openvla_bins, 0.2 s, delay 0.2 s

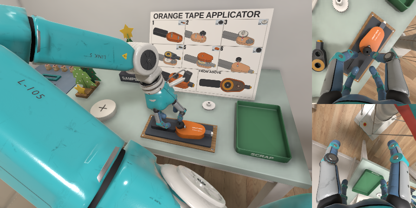R 359 128 260, 12 72 68, -81 -32 49, 126, tips 0 -73 123, 72 0 123, 0 72 123, -72 0 123. L 46 38 518, 40 65 65, 80 10 -59, 40, tips 0 27 123, 27 0 123, 0 -27 123, -27 0 123. Camera 465, -12 -72 -68

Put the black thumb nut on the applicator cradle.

128 128 128 128 128 128 255 128 128 128 128 128 128 128 128 128 128 128 128 130 128 127 131 134 131 82 128 128 128 128 128 128 128 128 128 128 128 128
